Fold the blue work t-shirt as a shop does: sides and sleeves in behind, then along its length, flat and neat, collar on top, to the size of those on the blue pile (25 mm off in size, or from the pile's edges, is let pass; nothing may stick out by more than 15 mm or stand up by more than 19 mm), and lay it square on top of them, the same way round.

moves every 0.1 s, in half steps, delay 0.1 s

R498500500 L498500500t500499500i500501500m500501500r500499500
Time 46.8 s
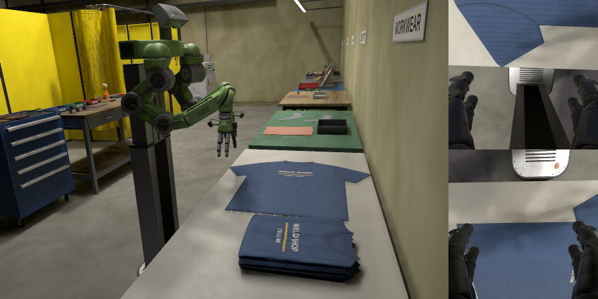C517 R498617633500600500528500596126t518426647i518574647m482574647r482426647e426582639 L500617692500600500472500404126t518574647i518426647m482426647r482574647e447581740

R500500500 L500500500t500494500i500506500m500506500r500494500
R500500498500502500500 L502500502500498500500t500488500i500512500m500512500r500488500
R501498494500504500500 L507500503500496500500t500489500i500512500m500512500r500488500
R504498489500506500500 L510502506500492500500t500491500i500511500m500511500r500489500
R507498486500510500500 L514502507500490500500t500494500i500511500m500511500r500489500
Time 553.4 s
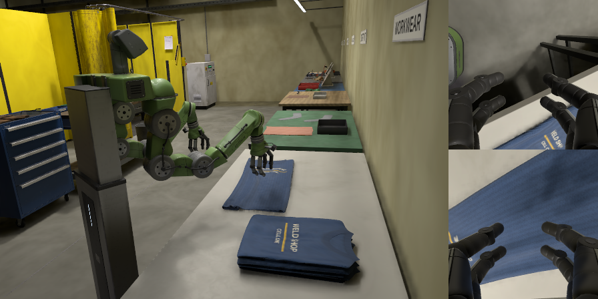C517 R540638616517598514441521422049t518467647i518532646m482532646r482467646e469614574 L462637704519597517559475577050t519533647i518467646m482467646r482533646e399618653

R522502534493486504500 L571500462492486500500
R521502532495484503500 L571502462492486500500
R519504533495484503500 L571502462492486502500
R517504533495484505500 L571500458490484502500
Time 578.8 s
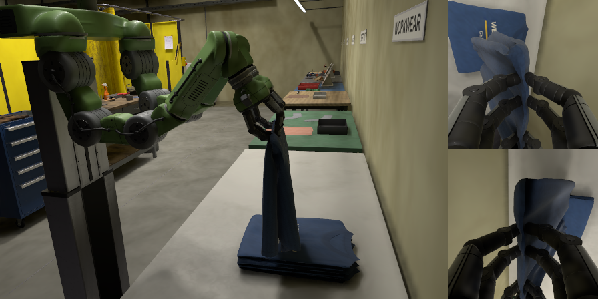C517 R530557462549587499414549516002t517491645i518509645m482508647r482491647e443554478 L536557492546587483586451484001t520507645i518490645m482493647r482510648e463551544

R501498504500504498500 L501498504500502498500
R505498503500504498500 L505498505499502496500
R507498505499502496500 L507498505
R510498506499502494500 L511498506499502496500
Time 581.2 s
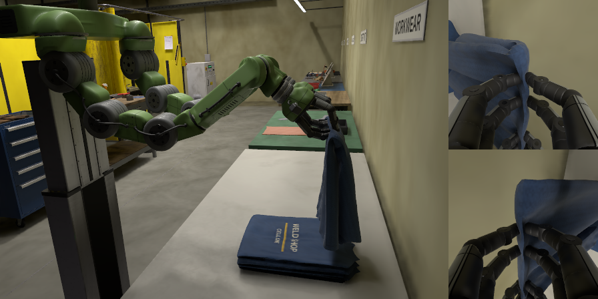C517 R571558467578562490440579515002t517491645i518508645m482508647r482490648e454557483 L578558497575561475560421486001t520507645i518491644m482493647r482510648e473556550

R543504501497500488500 L544504503497502488500
R541504501497502488500 L544504503497502488500
R539504502497502488500 L541504501497502488500
R537502502498502490500 L537502502498500490500
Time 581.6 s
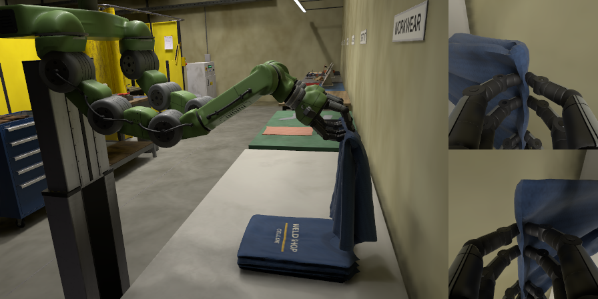C517 R581559467583555488446583514002t518491645i518508645m482508646r482490648e457555483 L588559497579555473554417486001t520507645i518491644m482493647r482510648e476554551

R535502501498500490500 L535502502498500490500
R531502501496500493500 L533502501496500493500
R529504500498502492500 L531504499496502493500
R527502500498502492500 L527502500498502492500
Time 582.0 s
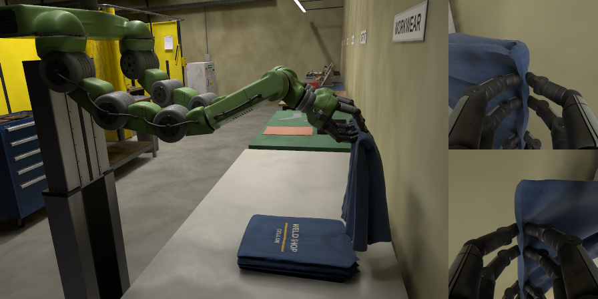C517 R589560467585550487451586512002t518491645i518508645m482508646r482490648e461551484 L597560497582550471549414488001t520507645i518491644m482493647r482510648e480551551

R524504499499500494500 L525504503
R520500500499500494500 L521500502499500494500
R515498501 L516500500
R511500502499500496500 L510502500499500496500
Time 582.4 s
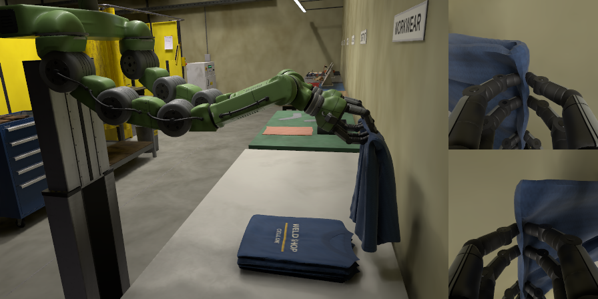C517 R595561467587547486454588512002t518491646i518508645m482508646r482490648e464547484 L603561496583547471545412488001t520507645i518491644m482493646r482510648e483548551

R508498500499500496500 L508496500
R504500499 L504500501500500498500
R500496500500500498500
L497498503
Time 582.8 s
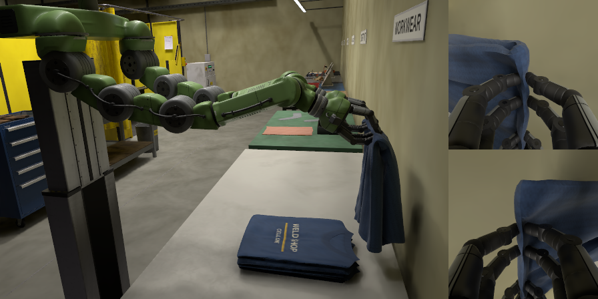C517 R597561466588546486456589512002t518491646i518508645m482508646r482490648e465545484 L605561496584545470544411489001t520507645i518491644m482493646r482510648e484545551

hold
hold
hold
hold
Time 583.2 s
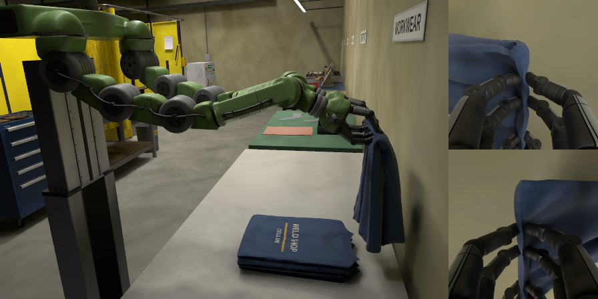C517 R597561466588545486456589511002t518491646i518508645m482508646r482490648e465544484 L605561496584545470544411489001t520507645i518491644m482493646r482510648e484545551

R496498501
L494498501
hold
hold
R494496499
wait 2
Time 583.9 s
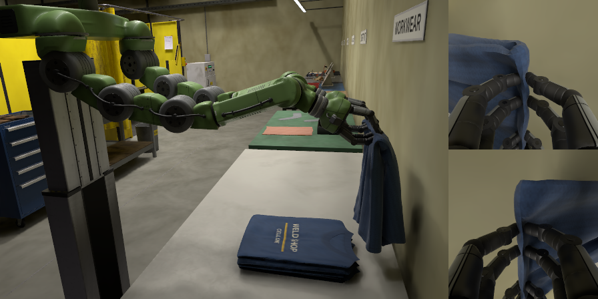C517 R597561466588545486456589511002t518491646i518508645m482508646r482490648e465544484 L605561496584545470544411489001t520507645i518491644m482493646r482510648e484545551

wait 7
R494502501 L496500501
R494514501e504510499 L496512501e504510499
R496530501e504526499 L494530501e504528499
R496544501e504538499 L494546501e502540500
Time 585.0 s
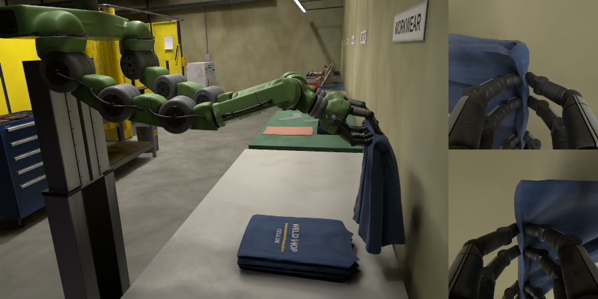C517 R597563466588545486456589511002t518491646i518508645m482508646r482490648e465546484 L605562496584545470544411489001t520507645i518491644m482493646r482510648e484546551

R498546500e504540499 L498548500e502540500
R496552501e502542500 L497552503e504542499
R496546501500500498500e502538500 L497544503e502538500
R494532501e504532499 L495532503e504532499
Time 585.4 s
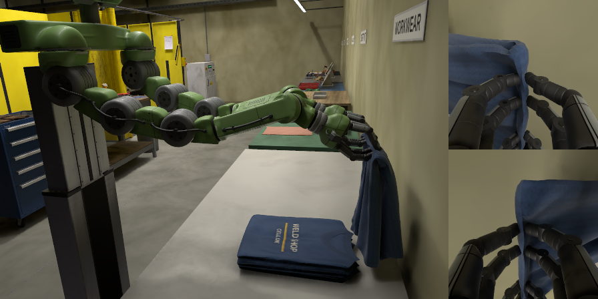C517 R597574466588546486456589511002t518491646i518508645m482508646r482490648e465556484 L605573496584546470544411489001t520507645i518491644m482493646r482510648e484557551

R494516501e506522499 L494516501e504522499
R494500501 Le504506499
hold
hold
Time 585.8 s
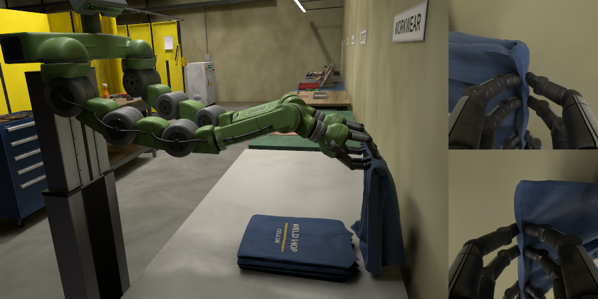C517 R597578466588545486456589511002t518491646i518508645m482508646r482490648e465562484 L605578496584545470544411489001t520507645i518491644m482493646r482510648e484563551

hold
hold
hold
hold
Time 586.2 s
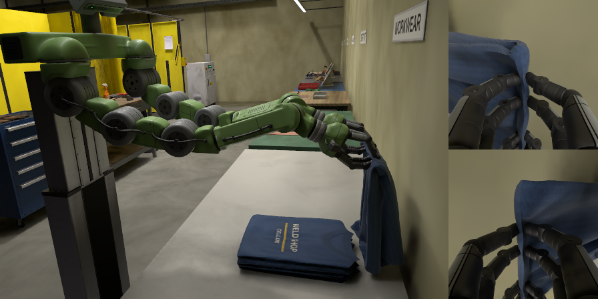C517 R597578466588545486456589511002t518491646i518508645m482508646r482490648e465562484 L605578496584545470544411489001t520507645i518491644m482493646r482510648e484563551

R495498503 L495498503
R491500504 L491500504500500498500
R485502505 L485502505
R481504506 L481504506
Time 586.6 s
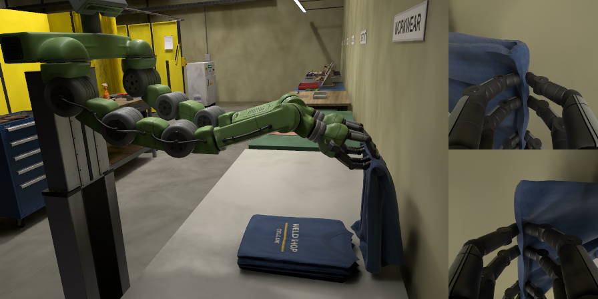C517 R597579466588545486456589511002t518491646i518508645m482508646r482490648e465562484 L604579496584545470544411489001t520507645i518491644m482493646r482510648e484564551

R477506507 L477506509
R474508510 L474510510
R468512511 L470512511
R466514512 L466514514
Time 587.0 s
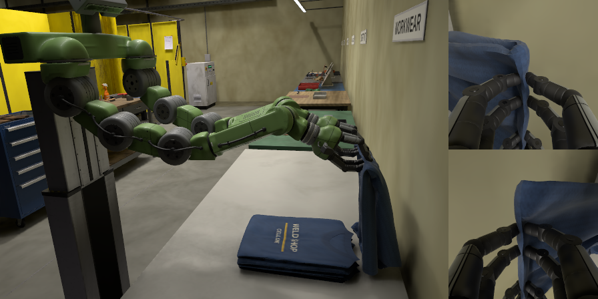C517 R592580468588545486456589511002t518491646i518508645m482508646r482490648e462568485 L600581498584545470544411489001t520507645i518491644m482493646r482510648e481570552

R462516512500500500500 L462518514
R460518515 L460518515
R458520513 L458520513
R458522513 L458522513
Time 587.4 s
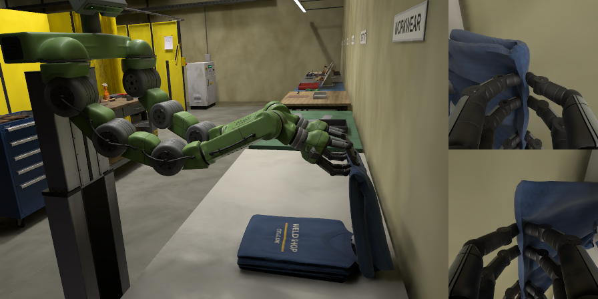C517 R585585471588545486456589511002t518491646i518508645m482508646r482490648e456576486 L592585501584545470544411489001t520507645i518491644m482493646r482510648e475578555

R457522511 L458524513
R457526511 L458526513
R457528511 L455526512
R457528511 L457526509
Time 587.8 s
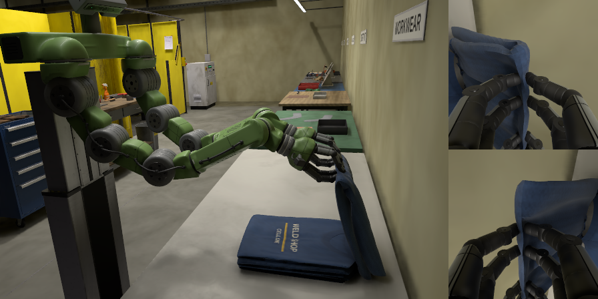C517 R576590473588545486456589511002t518491646i518508645m482508646r482490648e448585488 L584590503584545470543411489001t520507645i518491644m482493646r482510648e468587558

R457526511500500502500 L459528509500500502500
R459526511 L459528511
R463526510 L461526511500500502500
R465526510500500502500 L465526510
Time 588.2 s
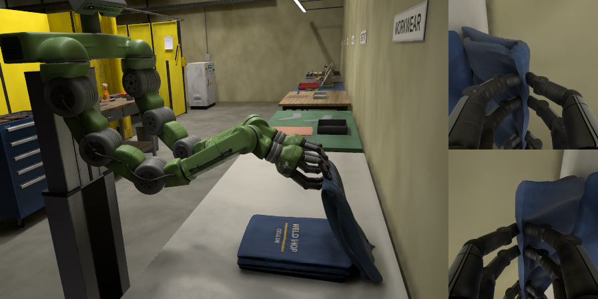C517 R568596475587546486455589511002t518491646i518508645m482508646r482490648e441592489 L575596505584546470544411489001t520507645i518491644m482493646r482510648e461593560

R467524509 L469524509500500502500
R471522506 L471524508
R475520506500500502500 L475518506
R477516505 L477516505500500502500
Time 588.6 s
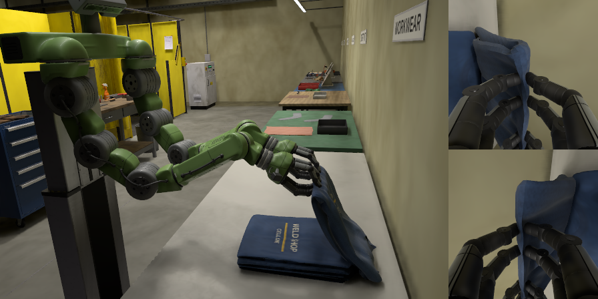C517 R562601477587547486454588512002t518491646i518508645m482508646r482490648e434596490 L569602507583547471546412488001t520507645i518491644m482493646r482510648e455598563

R480514504 L480514504
R484512503 L484512503
R490508502 L490506502
R492504502 L494504501
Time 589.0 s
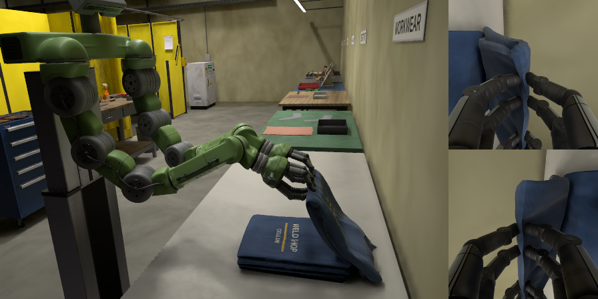C517 R558605478587548486453588512002t518491646i518508645m482508646r482490648e430598490 L566605508583548471546412488001t520507645i518491644m482493646r482510648e452600565

hold
L496500501
hold
hold
hold
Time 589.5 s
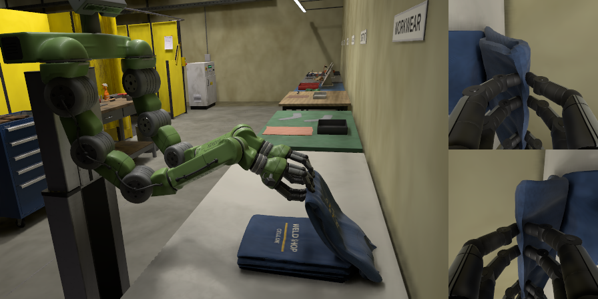C517 R558605478587548486453588512002t518491646i518508645m482508646r482490648e430599490 L565605508583548471547412488001t520507645i518491644m482493646r482510648e451600565

hold
R500498500 L500498502
hold
L500498500
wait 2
